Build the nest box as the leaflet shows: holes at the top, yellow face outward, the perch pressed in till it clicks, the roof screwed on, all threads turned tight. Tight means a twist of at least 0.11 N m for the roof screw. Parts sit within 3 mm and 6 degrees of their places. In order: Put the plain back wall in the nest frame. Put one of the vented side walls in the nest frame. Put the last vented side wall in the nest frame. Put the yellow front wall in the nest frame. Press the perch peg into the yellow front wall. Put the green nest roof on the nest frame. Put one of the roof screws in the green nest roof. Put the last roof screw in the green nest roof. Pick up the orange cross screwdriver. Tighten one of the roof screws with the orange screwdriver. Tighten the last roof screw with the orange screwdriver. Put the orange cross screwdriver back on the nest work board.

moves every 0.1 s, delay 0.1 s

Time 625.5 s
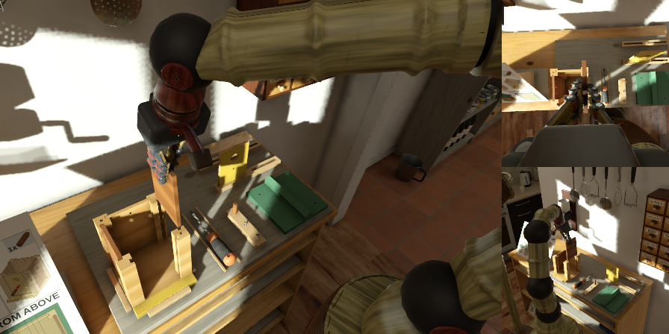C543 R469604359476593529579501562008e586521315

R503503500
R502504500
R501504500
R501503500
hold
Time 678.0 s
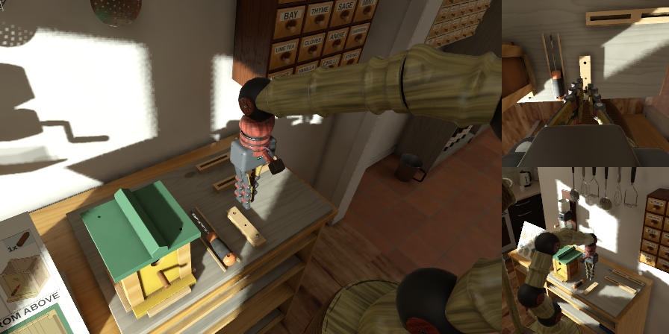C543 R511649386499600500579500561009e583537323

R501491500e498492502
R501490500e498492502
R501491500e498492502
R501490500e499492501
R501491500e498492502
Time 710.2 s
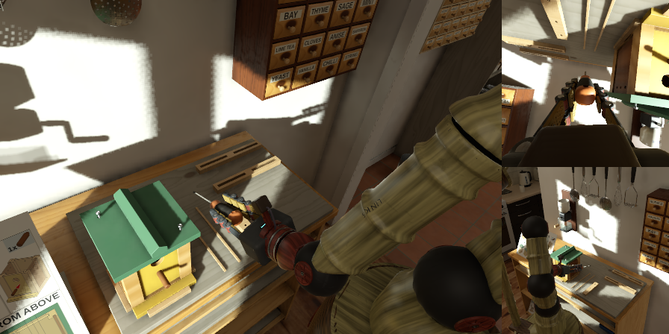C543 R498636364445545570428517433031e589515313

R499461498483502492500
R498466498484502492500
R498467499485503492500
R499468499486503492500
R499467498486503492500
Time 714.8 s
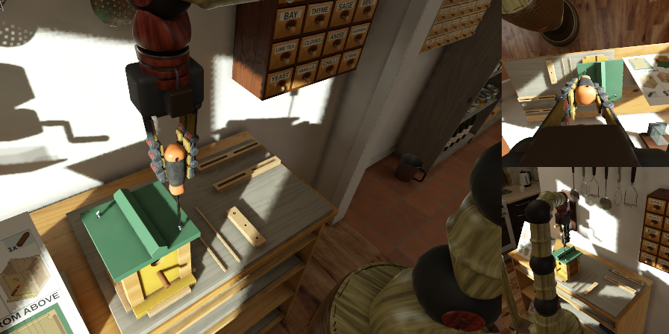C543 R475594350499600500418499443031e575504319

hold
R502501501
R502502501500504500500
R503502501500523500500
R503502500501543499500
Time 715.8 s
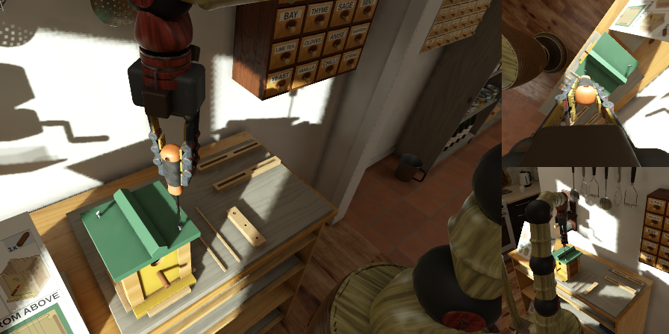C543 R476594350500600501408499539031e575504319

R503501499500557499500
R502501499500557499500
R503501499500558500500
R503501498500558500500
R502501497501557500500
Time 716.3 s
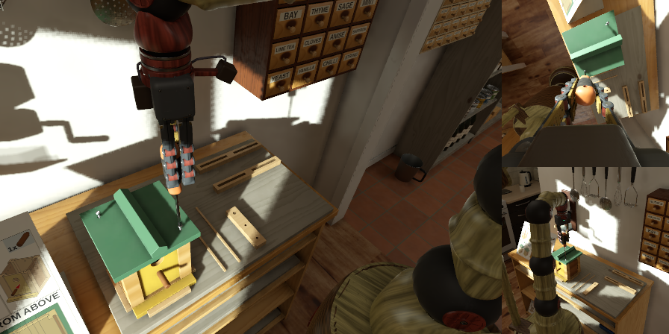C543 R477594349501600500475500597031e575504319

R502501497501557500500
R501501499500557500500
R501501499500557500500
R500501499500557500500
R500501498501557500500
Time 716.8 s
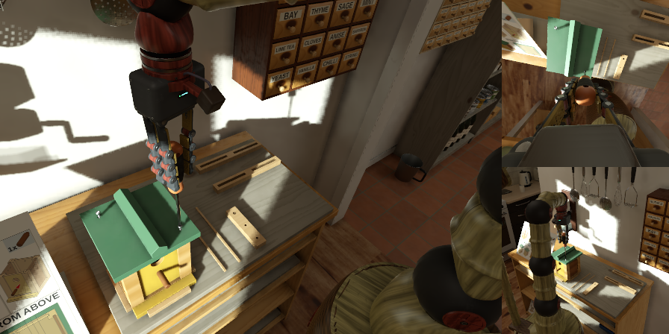C543 R477594348501600499576500565031e575504319

R501501500500557500500
R500501500500557500500
R500501500500558500500
R500501499501557500500
R500501501500557500500
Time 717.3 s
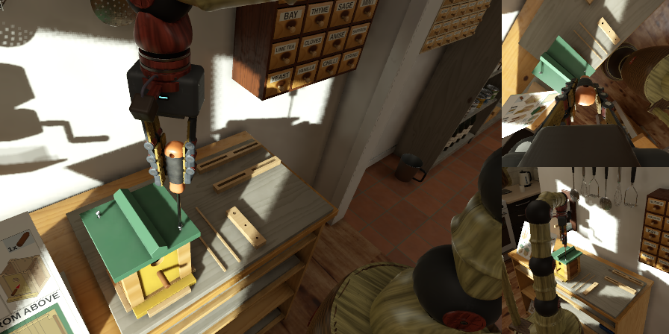C543 R476595348499600498595500470031e575504319

R500501502500557500500
R500501502500557500500
R501501501501557500500
R501501501501554500500
R501501502500535500500
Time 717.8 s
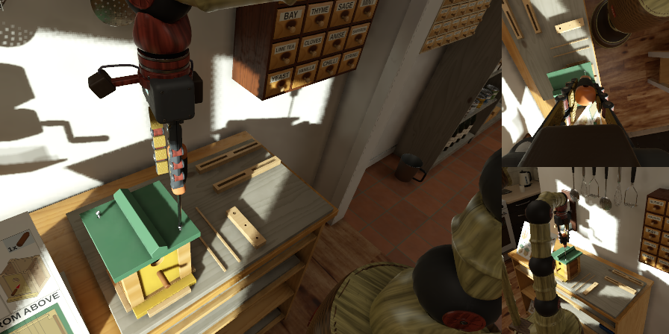C543 R475595348498600499526500403031e575504319

R501501501500514500500
hold
R502501500
hold
R502497501
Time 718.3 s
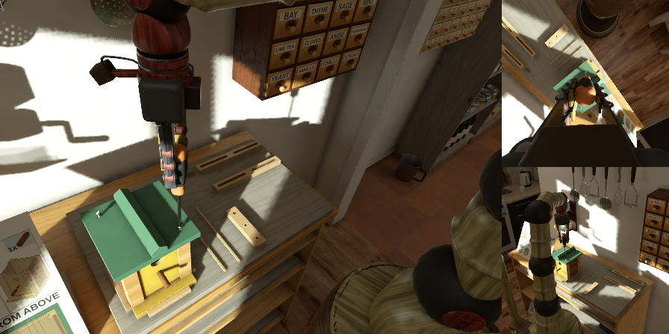C543 R475595349498600500505500400031e575504319

R502494501
R502493500
R502494500500496500500
R502497499500478500500
R501498499500458500500
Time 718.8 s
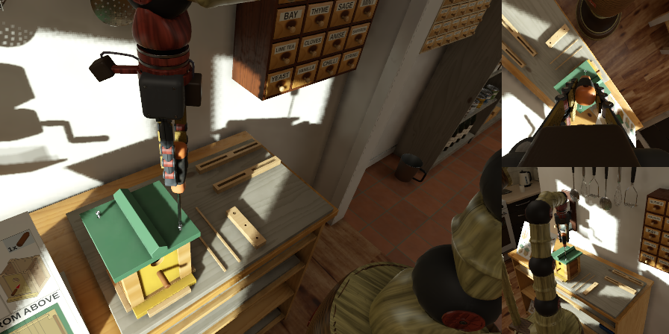C543 R475593349498600500507500400031e575504319

R502499498500447500500
R504498499499445501500
R505498499499444501500
R505497499500444501500
R503498500500444500500
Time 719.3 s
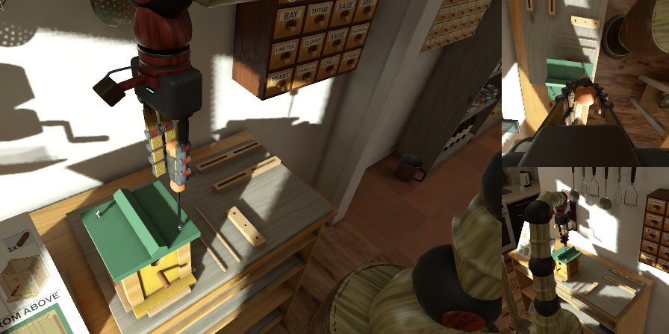C543 R476593348499600498586500450031e576504318

R503498500500445500500
R503499500500445500500
R504498501500444501500
R504498501500444500500
R503498501500444500500
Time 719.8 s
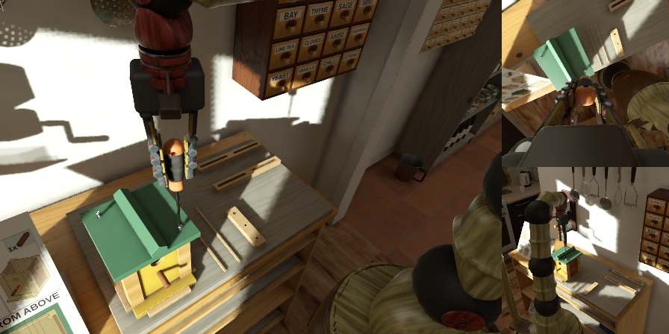C543 R477593348500600499589501545031e576504318

R502498501500444500500
R503498502500444501500
R503498502500444501500
R503498503500445501500
R501498502500445500500
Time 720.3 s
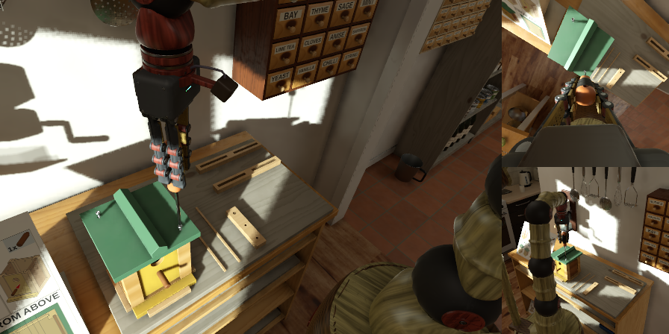C543 R477593349500600500520500598031e576504318

R500498502500444500500
R499498502500444500500
R501498502500444501500
R501498501500444501500
R501498501500444501500
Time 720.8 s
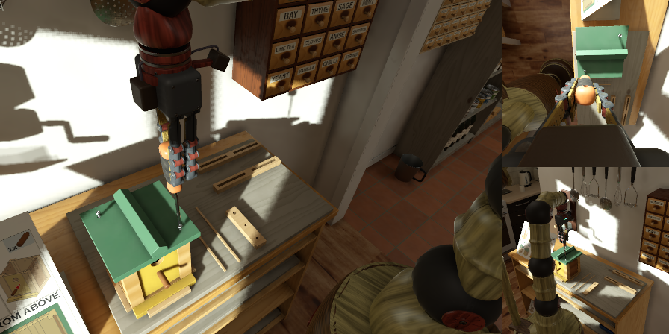C543 R477593350500600501422500562031e576504319

R499499500500444500500
R499499500500448500500
R500499500500467500500
R502498500500487501500
hold
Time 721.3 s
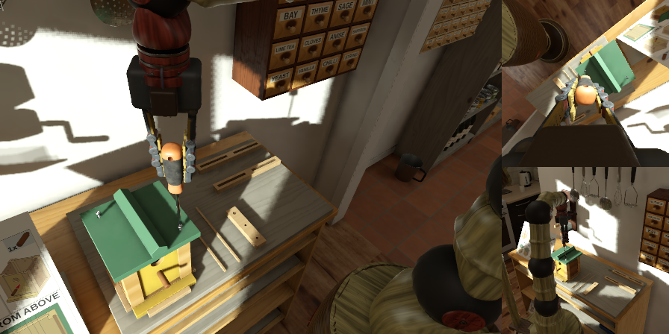C543 R476593350499600501401500488031e575505319

hold
R502502500
R502506501499503500500
R503505501499522500500
R503501500500542499500
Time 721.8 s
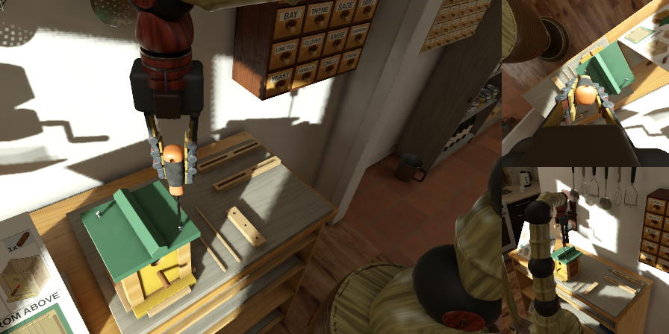C543 R476595350499600501401499489031e575505319

R504501499500554499500
R503501499500556499500
R504501498500556500500
R503501498500556499500
R504501498500557500500
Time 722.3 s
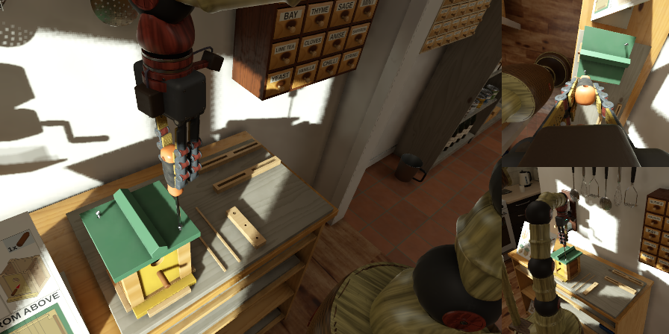C543 R477595350500600501435499576031e576505319

R503501497500557500500
R503501497500557500500
R501501499499556499500
R502501499499556500500
R501501498500557500500
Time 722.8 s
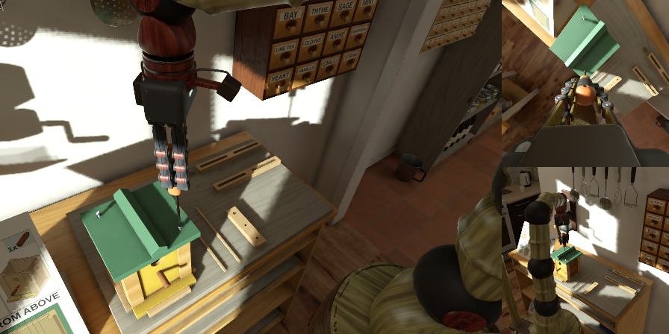C543 R477595349500600499528500596031e575505319

R501501498500557500500
R501501498500556500500
R500501498500556500500
R500501499500557500500
R500501500499557500500
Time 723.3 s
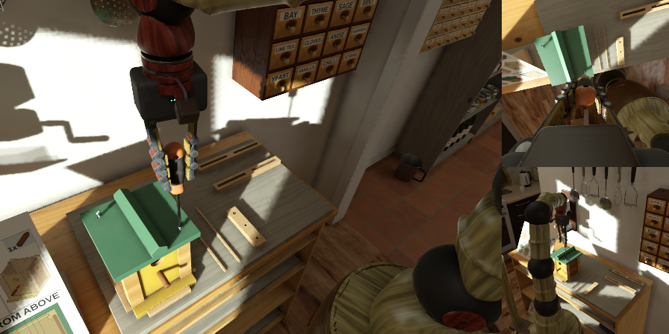C543 R477595348499600499596501528031e576505318

R500501501499557500500
R500501500500556500500
R499501501500556499500
R499501501500556499500
R501501501500557500500
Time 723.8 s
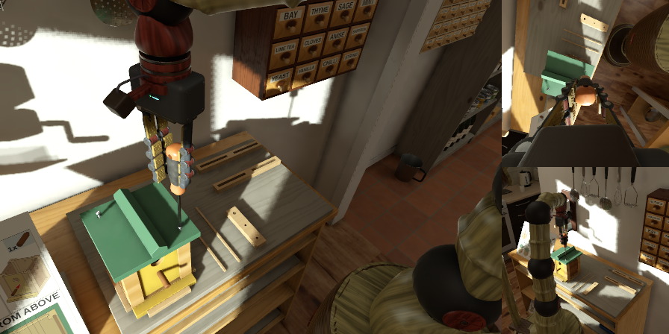C543 R475595348499600499575500434031e575505319

R501501502500557500500
R502501502500553500500
R502501501500534500500
R502501500500514500500
R502501500
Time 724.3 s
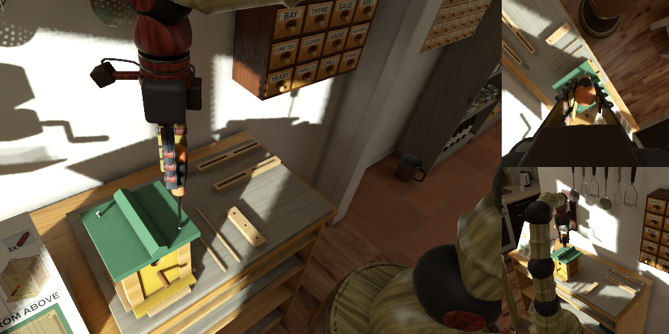C543 R475595349498600500506500400031e575505319

hold
hold
R502497500
R502494500
R502493500
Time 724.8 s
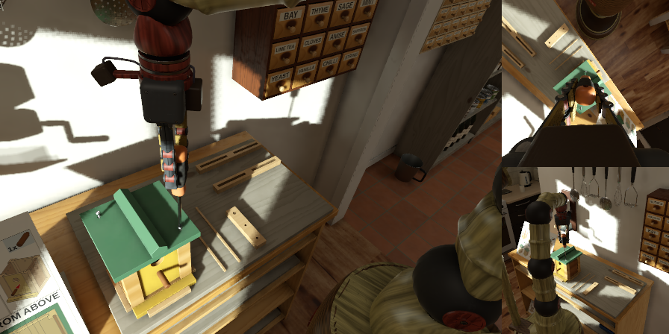C543 R475595349498600500505500400031e575505319

R502495500500496500500
R502497499500478500500
R502498498500458500500
R502498498500447500500
R503498498500445500500
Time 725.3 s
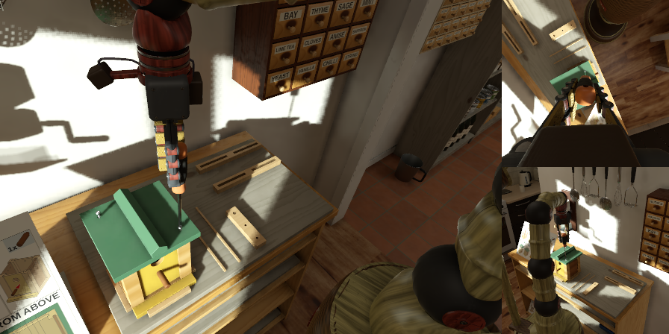C543 R475594348498600499534500406031e575505318

R505498499500444501500
R505498500499444501500
R503498501499444500500
R503498500500444500500
R503499500500444500500
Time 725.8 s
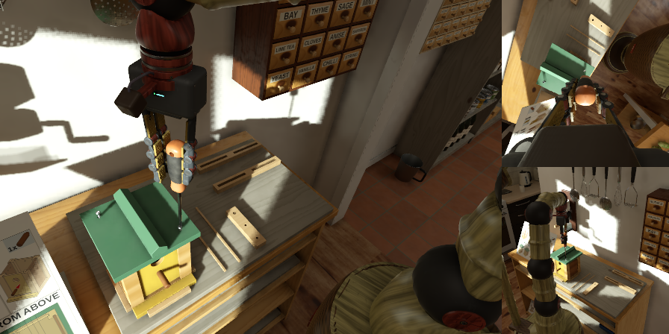C543 R476594348499600498599500487031e576505319

R504498500500445501500
R504497501500445501500
R504498502500444501500
R503498502500444500500
R502498502500444500500
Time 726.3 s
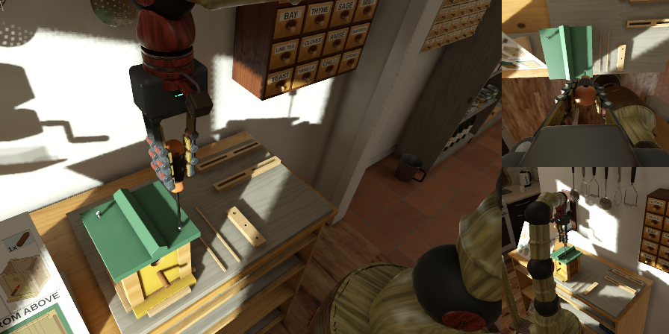C543 R477594348500600499564501576031e576505318

R501498502500444500500
R502499502500444501500
R502498502500444501500
R502498502500445501500
R501498502500445501500
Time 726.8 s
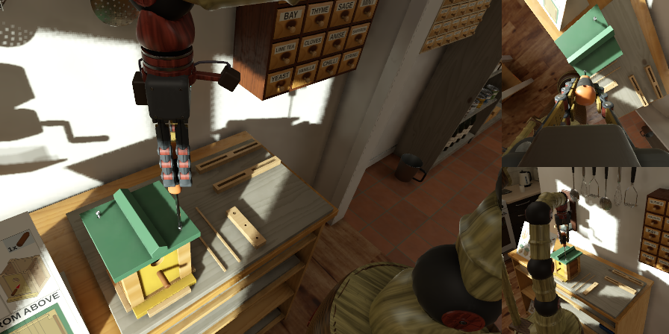C543 R477594349500600500470500595031e576505318

R500498502500444501500
R500498502500444501500
R499498501500444500500
R499498500500444500500
R500498500500448501500
